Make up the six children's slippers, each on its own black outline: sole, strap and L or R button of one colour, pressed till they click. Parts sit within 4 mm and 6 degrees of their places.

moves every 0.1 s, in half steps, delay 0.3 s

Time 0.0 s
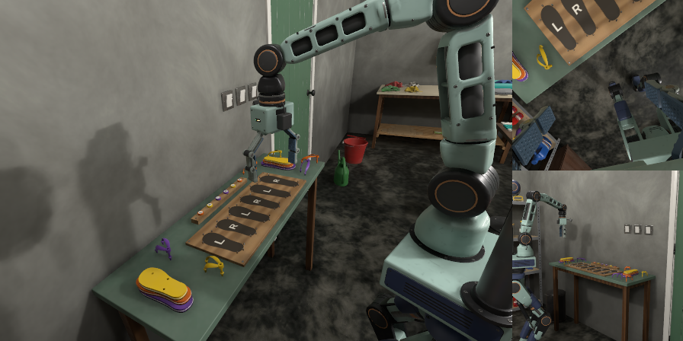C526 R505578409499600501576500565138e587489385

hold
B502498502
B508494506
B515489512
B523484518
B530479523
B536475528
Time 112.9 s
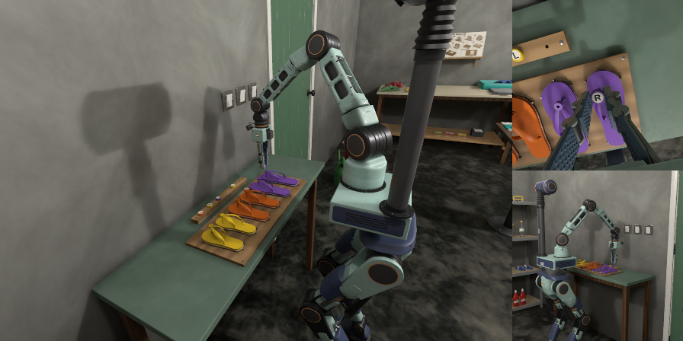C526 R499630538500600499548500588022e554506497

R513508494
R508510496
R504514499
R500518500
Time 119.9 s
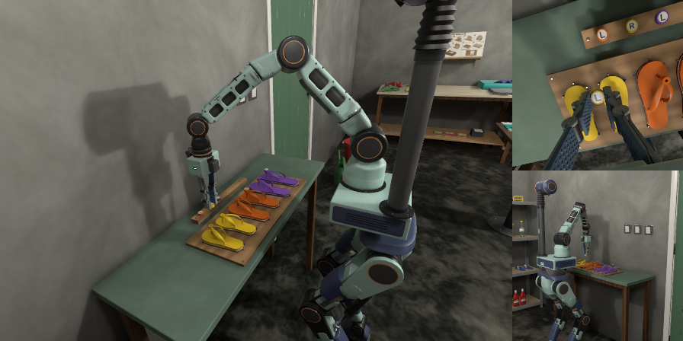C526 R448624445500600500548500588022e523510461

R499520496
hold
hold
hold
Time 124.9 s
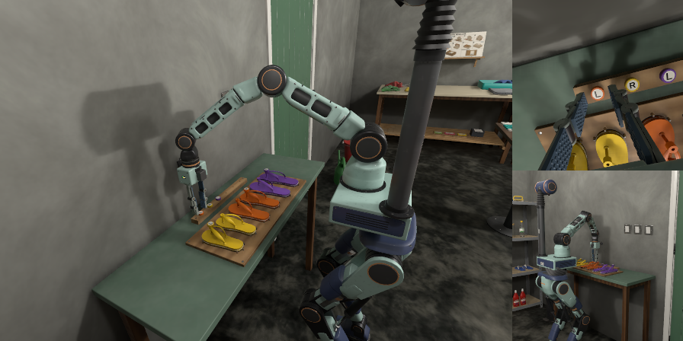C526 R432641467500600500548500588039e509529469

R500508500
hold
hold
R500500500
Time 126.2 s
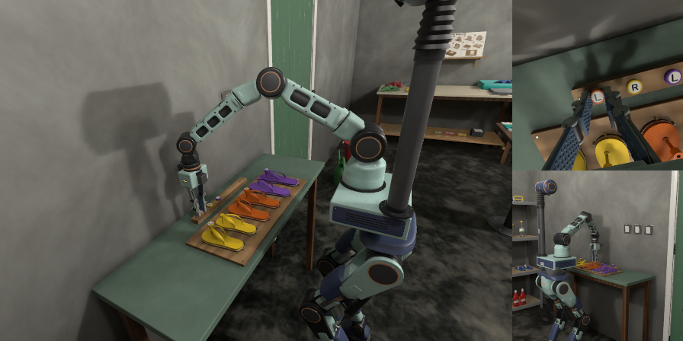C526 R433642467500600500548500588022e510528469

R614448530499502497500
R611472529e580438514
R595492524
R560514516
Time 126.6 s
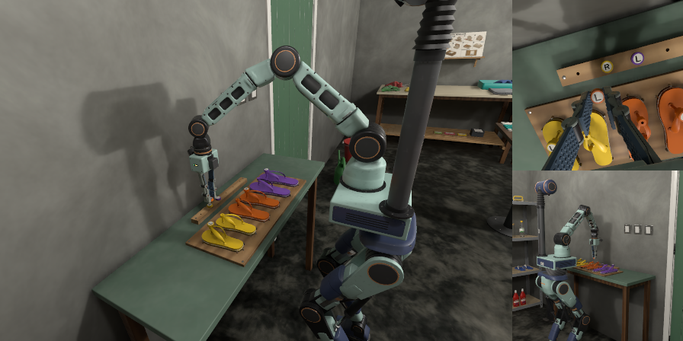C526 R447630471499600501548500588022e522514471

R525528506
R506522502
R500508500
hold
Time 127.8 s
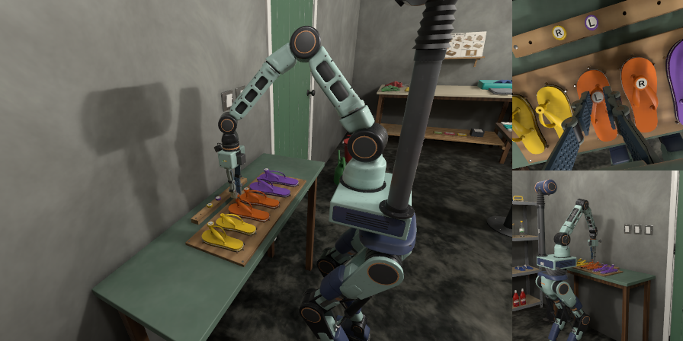C526 R469631475500600500549500587022e535504473

R500520500
R500524500
R500534500
R500536500
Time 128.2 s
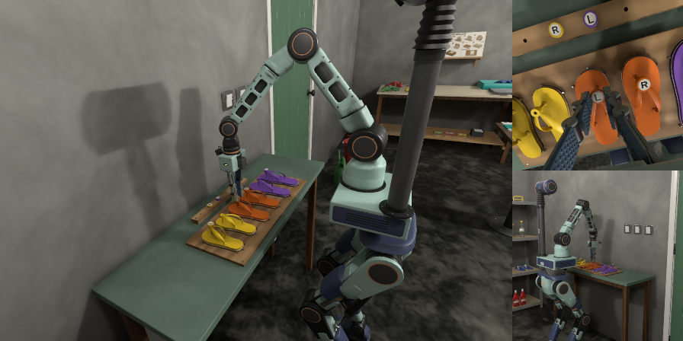C526 R470635475500600500549500587022e533505473

hold
R500526500
R500516500
R500504500
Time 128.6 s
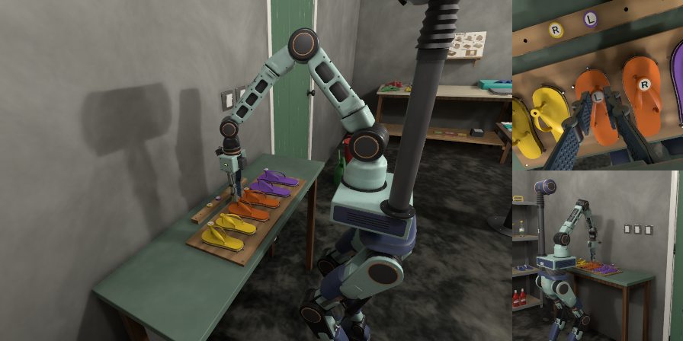C526 R470635475500600501549500587022e533505473

R500496500
R500494500
hold
hold
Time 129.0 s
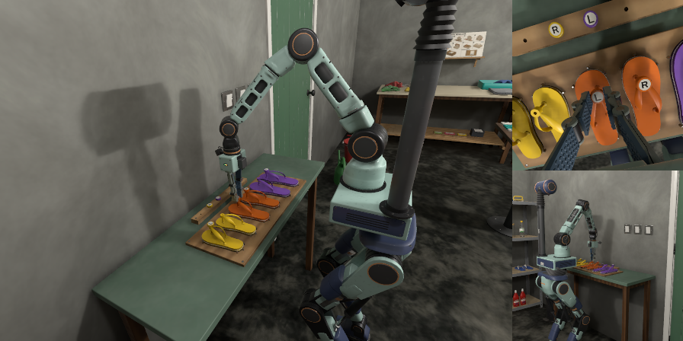C526 R470635475500600500549500587022e534505473

hold
R498504499
R498508499500500500514
hold
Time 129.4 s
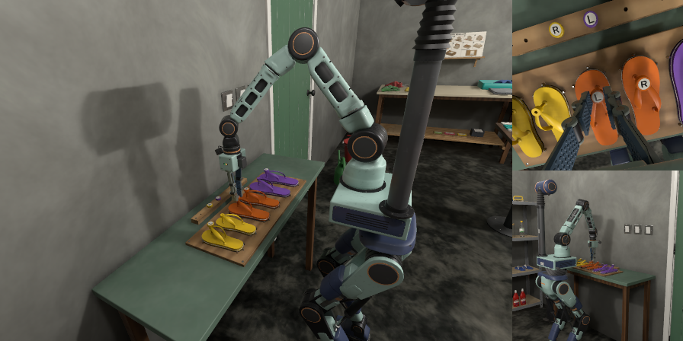C526 R470634475500600500549500587022e534505473

hold
hold
hold
hold
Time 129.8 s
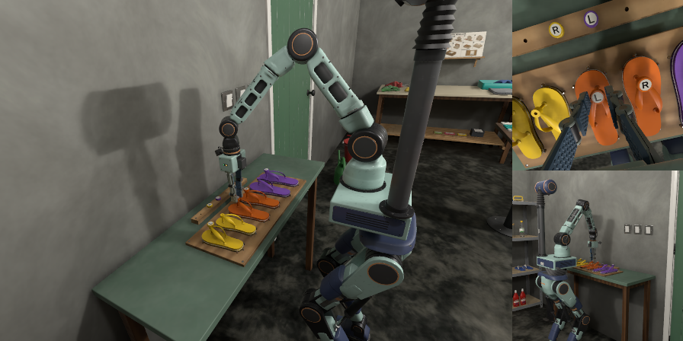C526 R470635475500600500549500587033e533505473

R499486502
R494472506
R473468523500500500503
R450476540
R428496558
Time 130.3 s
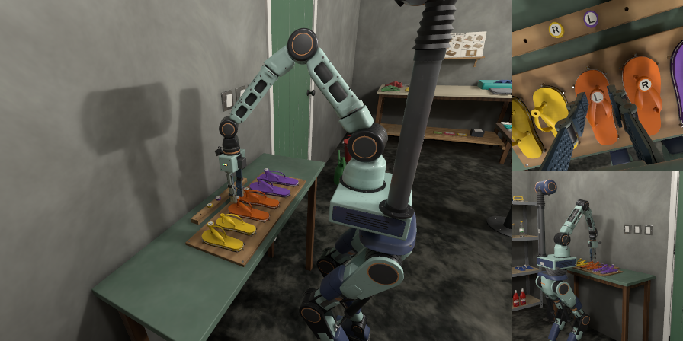C526 R470634475500600500549500587036e534505473

R416516567
R427540560
R444554546
R469550523501498503500
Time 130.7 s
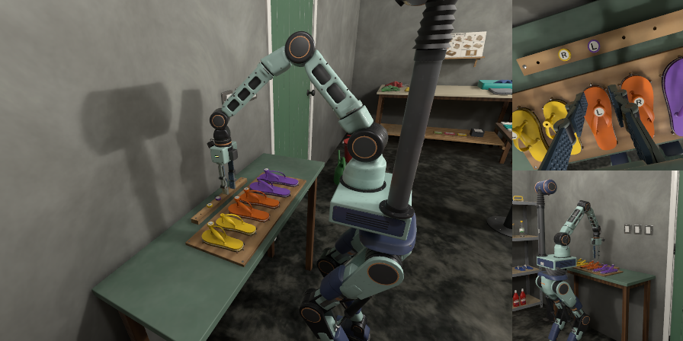C526 R459629483501600500549500587039e530509476

R489538507
R499522502
hold
R500500500
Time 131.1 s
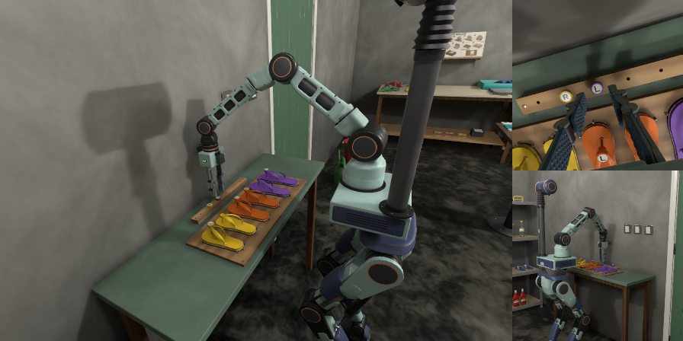C526 R447638493501600500548500588039e520522482

hold
hold
R500506500
R500514500
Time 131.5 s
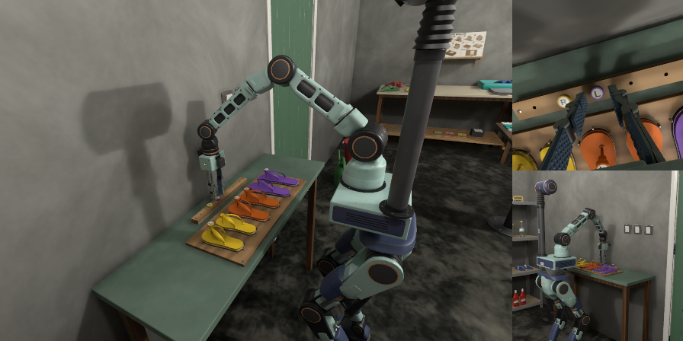C526 R447641493500600500548500588039e519523482

R500518500
R500514500500500500461
R500508500
R500506500
hold
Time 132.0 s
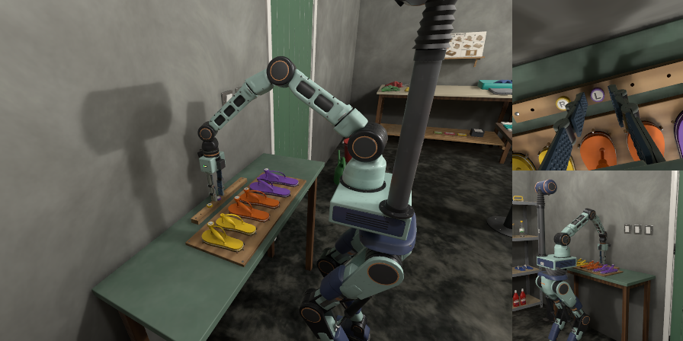C526 R447644493500600500548500588039e518524483

hold
R500484500
R507464504
R535444522e543460510
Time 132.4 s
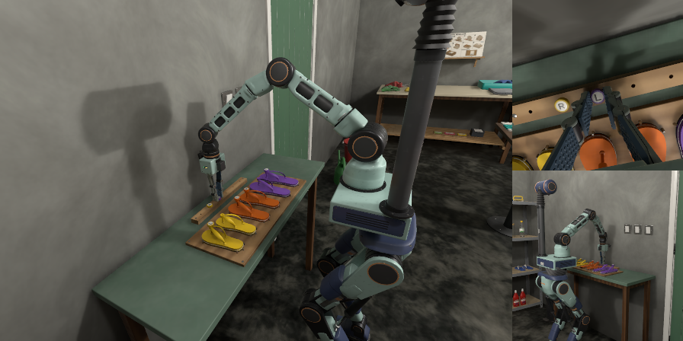C526 R447645493500600500548500588022e518525483

R566438541
R589444556
R603454564
R606464568
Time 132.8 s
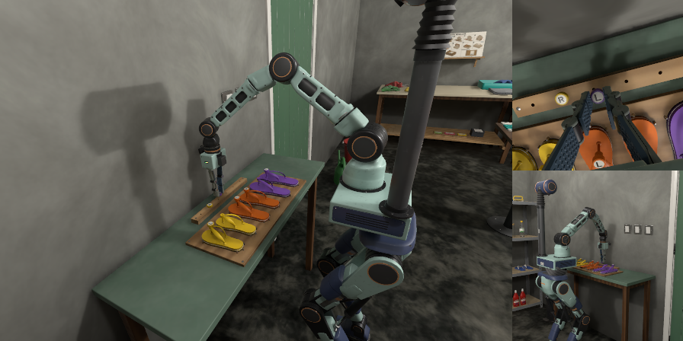C526 R450638495500600501548499588021e522520483

R604472567
R598486561
R582502551
R552520533
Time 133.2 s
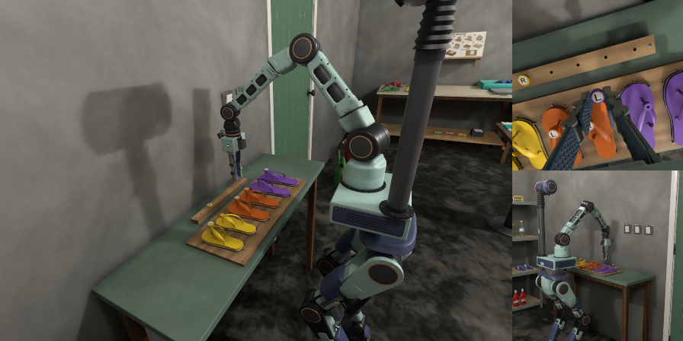C526 R471627509499600500548500588021e540507486

R521528513
R505522504
hold
R500500500
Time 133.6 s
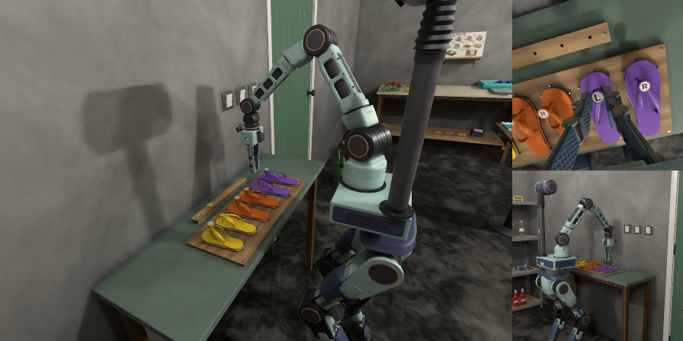C526 R489627520500600500548500588021e550503488

hold
R501500498
R508504496
R513508492
R511508493
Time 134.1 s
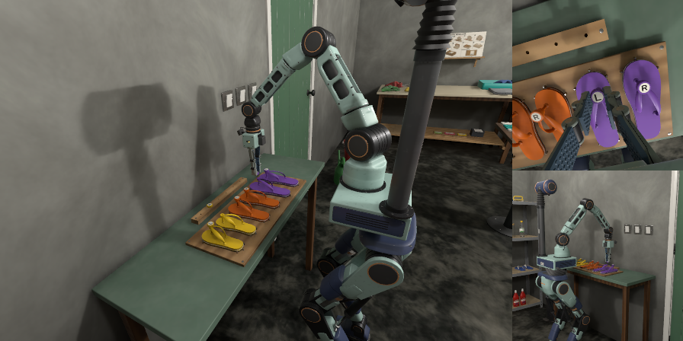C526 R490630520500600500548500588021e549504489

R506508496
R503514499
R503518499
R500520500
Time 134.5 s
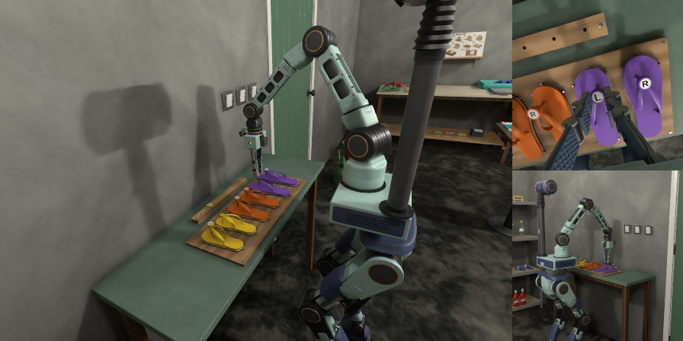C526 R492631519500600500548500588021e550503488

R500520500
R500526500
R500532500
R500536500
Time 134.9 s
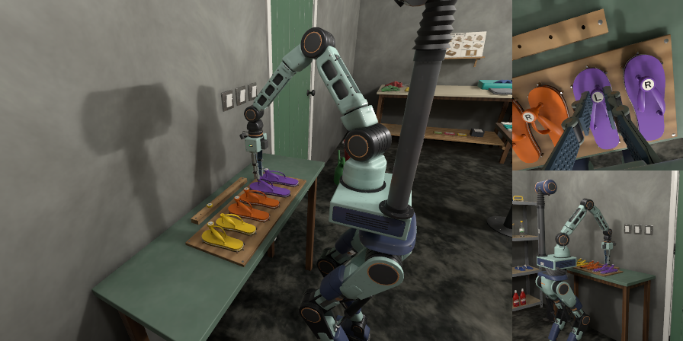C526 R492634519500600500548499588021e548504489

hold
R500526500
R500516500
R500504500e505500504
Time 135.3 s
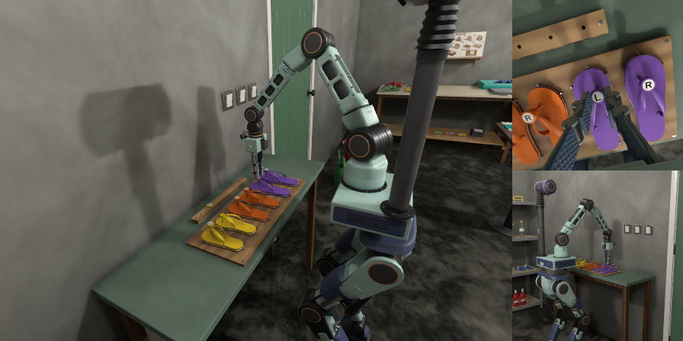C526 R492634519500600501548499588021e548505490

R500496500e508496503
R500494500
hold
hold
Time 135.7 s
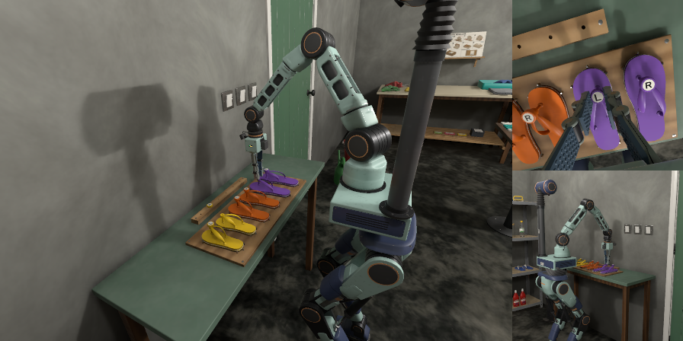C526 R492634519500600500548499588021e549504490

hold
R501504498
R501508498500502500515
hold
R500502500500500500500
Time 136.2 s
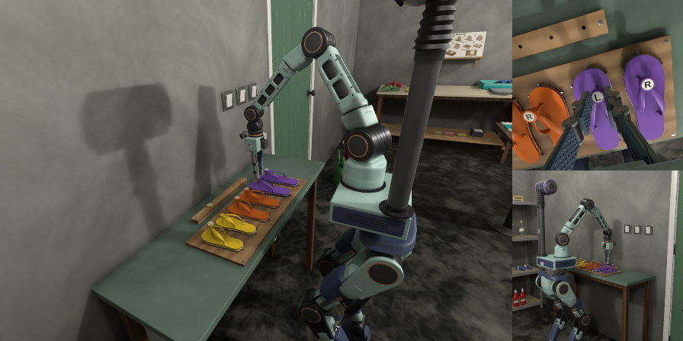C526 R492634519500600500548500588021e549504490

hold
hold
hold
R498484499
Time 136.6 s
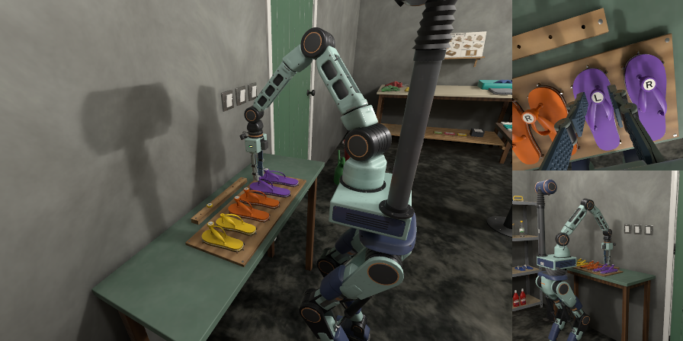C526 R492635519500600500548499587037e549504490

R491468495
R467466474
R436474453
R410488436
R399502425
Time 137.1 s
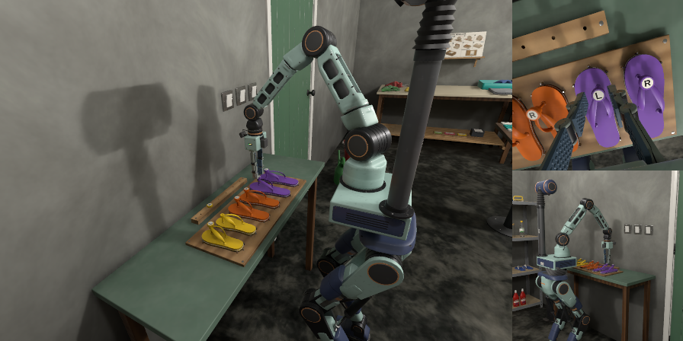C526 R491630517500600501549499587037e549503487

R397512423
R395516422
R399518425
R402520429e434550484
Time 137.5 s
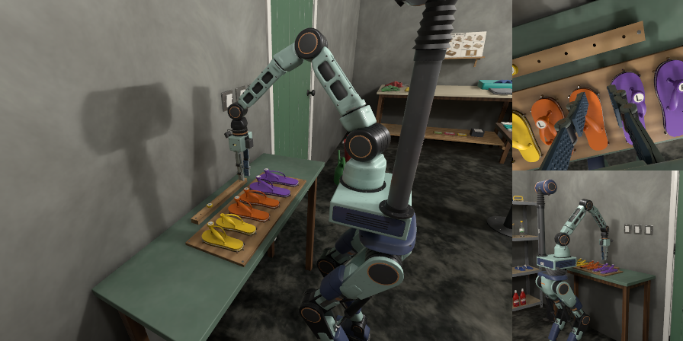C526 R474628505500600500548499587037e540506484

R412530436
R426540445
R455542466
R480538485
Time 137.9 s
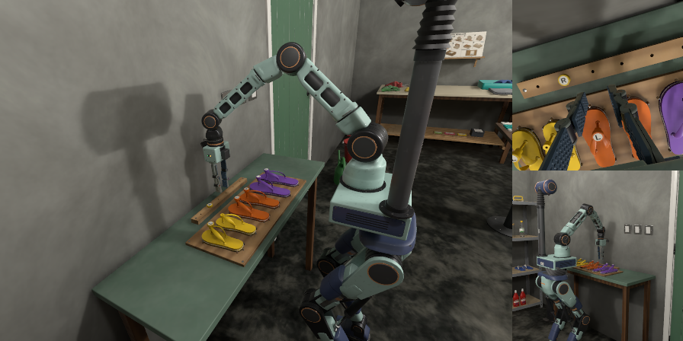C526 R451632488501600500548499587037e524516479

R496522499
hold
hold
hold
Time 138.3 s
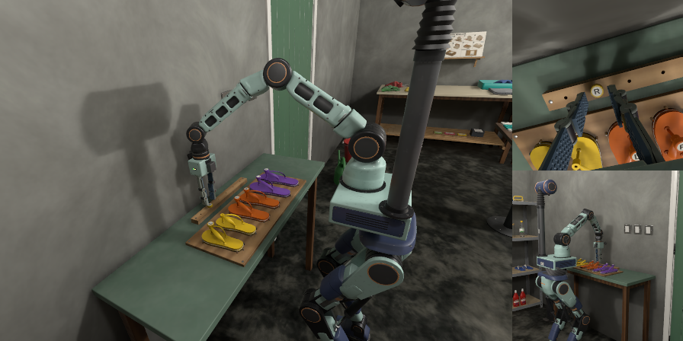C526 R440641480501600500549500587037e514526476

R499508502
R500514500
R500516500
R500514500500500500464
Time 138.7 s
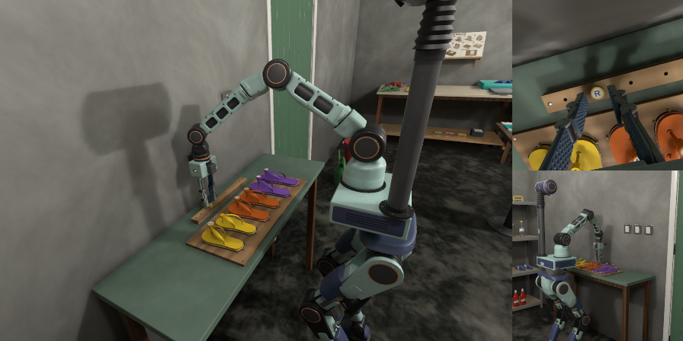C526 R440641480500600500549500587037e514525477

R500510500
R500506500
hold
hold
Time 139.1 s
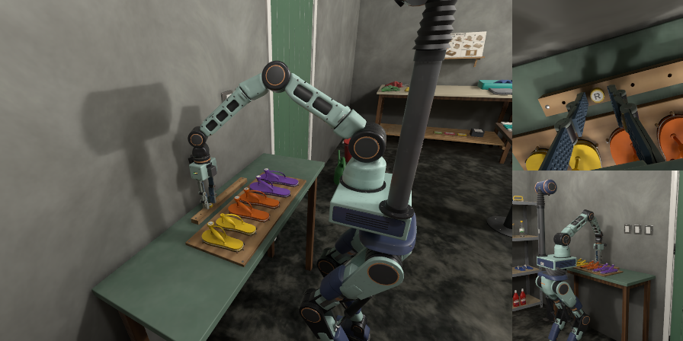C526 R440644480500600500549500587035e513527477

R500484500
R503464492
R517442468
R532432437
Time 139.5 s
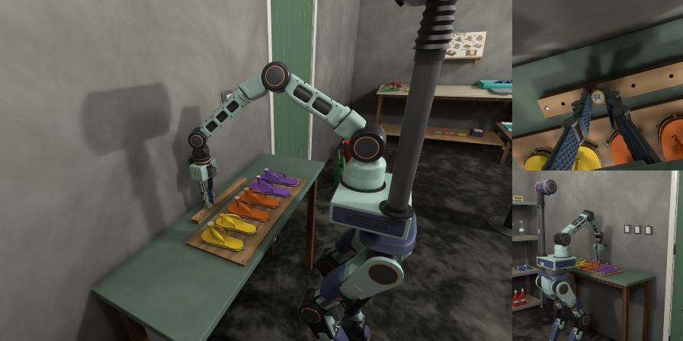C526 R440645480500600500549500587022e513527477

R544432414501498498500
R550448403
R549470407
R542490421
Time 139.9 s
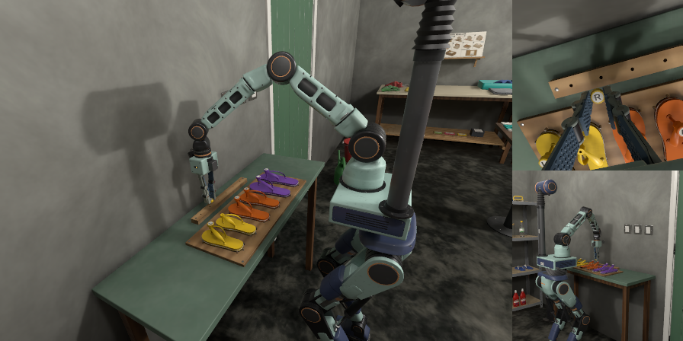C526 R443634473499600500549500587022e519518473

R524512453
R509526480
R501522496
hold
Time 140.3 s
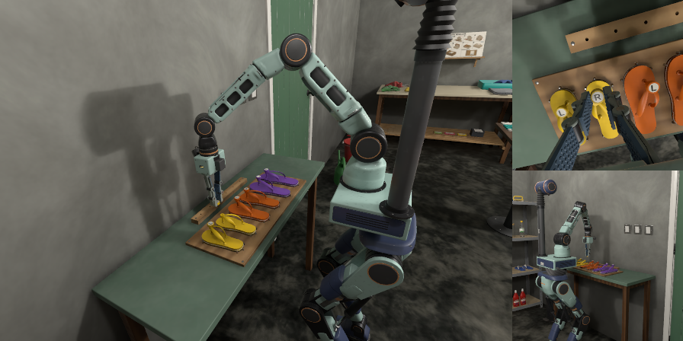C526 R454626452500600500548500588022e526508462

hold
R508504496
R515508494
R513510494499500502500
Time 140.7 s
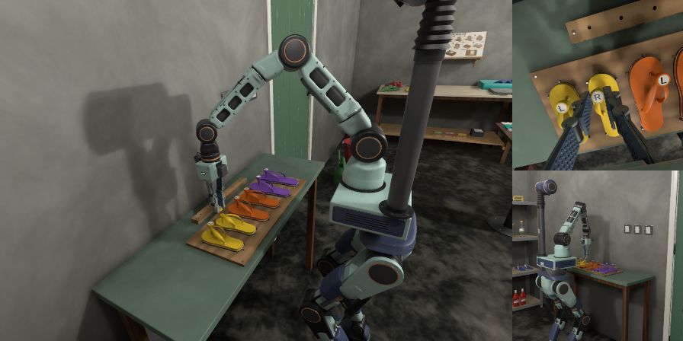C526 R455630451501600500548500588022e524509462

R508510496
R503514499
R503518499
R500520500
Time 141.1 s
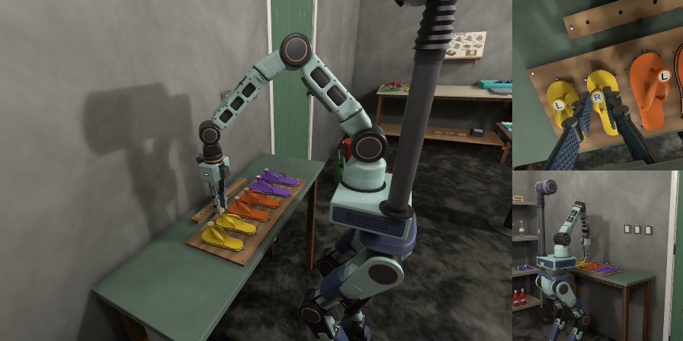C526 R457631450500600500548500588022e525508462

R500520500
R500528500
R500536500
R500538500e484518509
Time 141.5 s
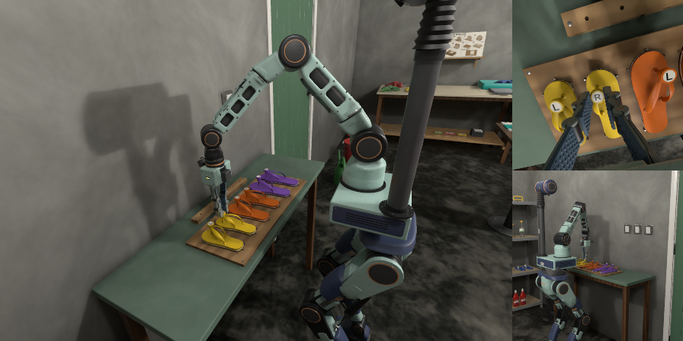C526 R457634449500600500548500588022e524509462

hold
R500528500
R500518500
R500506500
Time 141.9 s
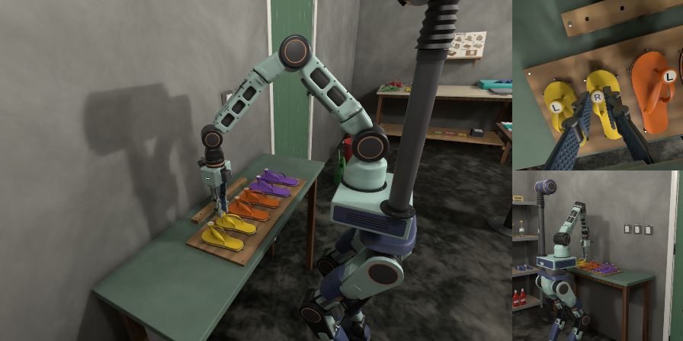C526 R457634449499600500548500588021e523510462

R500498500
R500496500
hold
hold
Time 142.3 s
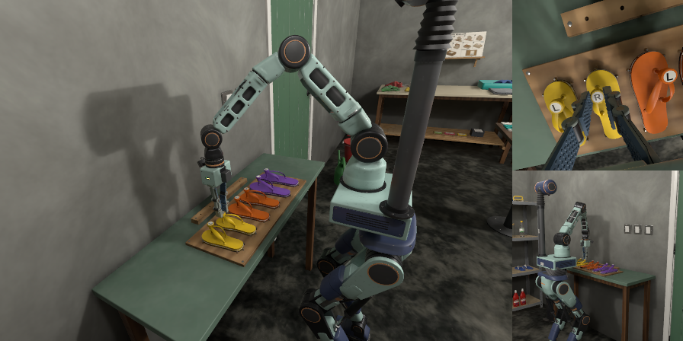C526 R457634449500600500548500588022e524510463

hold
R500504500
R502506501500500500514
R502506501
hold
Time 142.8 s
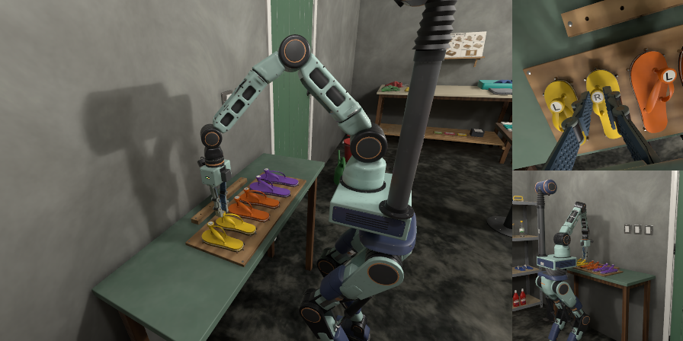C526 R457634449500600500548500588022e524509463

hold
hold
hold
R498486499
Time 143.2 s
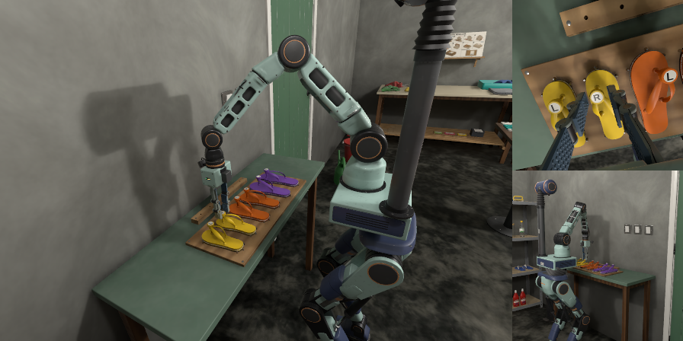C526 R457635449500600500548500588036e524510463

R501468498
R506440496
R515420494500500500540
R528414486500500500540
R539424479501500498540
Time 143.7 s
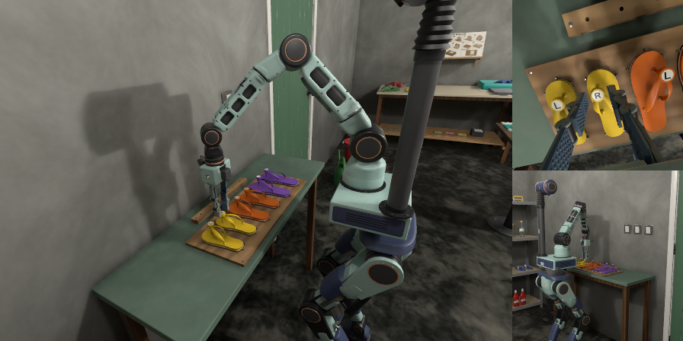C526 R457632449500600500548500588036e526508462

R534448482501500498536
R522470486
R511488493
hold
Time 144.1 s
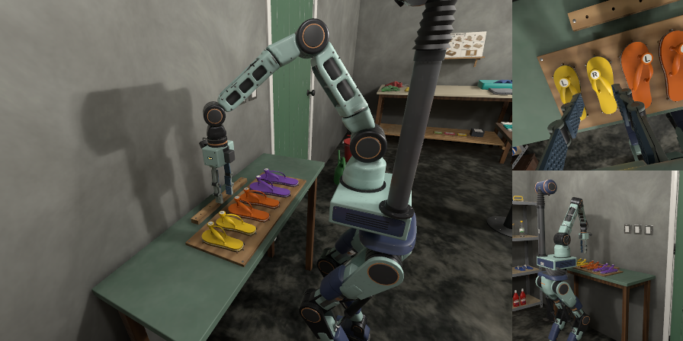C526 R463614446499600500548500588057e537499459

hold
hold
hold
hold
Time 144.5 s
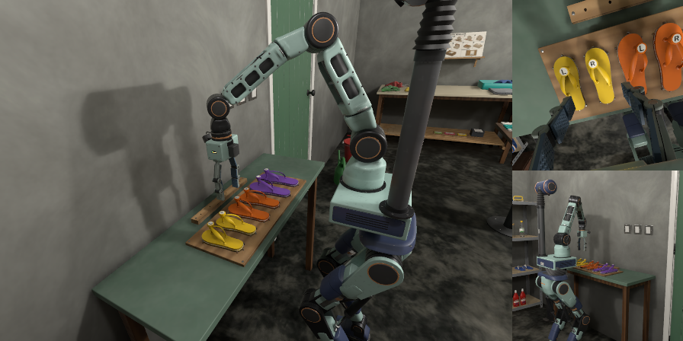C526 R466610444500600500548500588081e541497458

hold
hold
hold
hold
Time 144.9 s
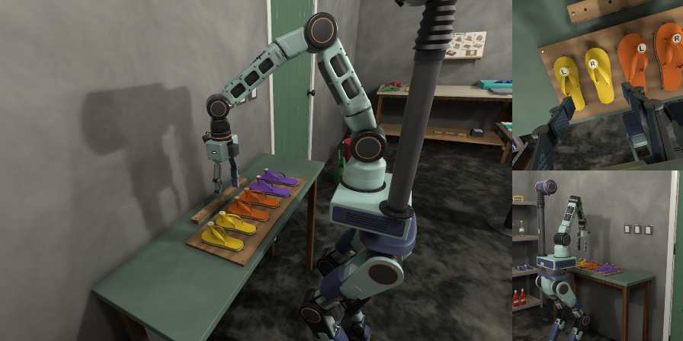C526 R466610444500600500548500588081e541497458

hold
hold
hold
hold
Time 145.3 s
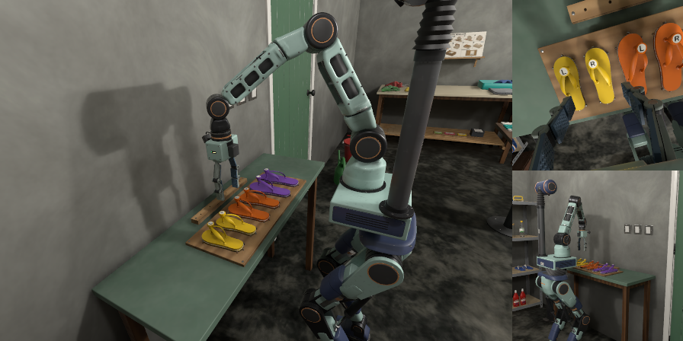C526 R466610444500600500548500588081e541497458

done
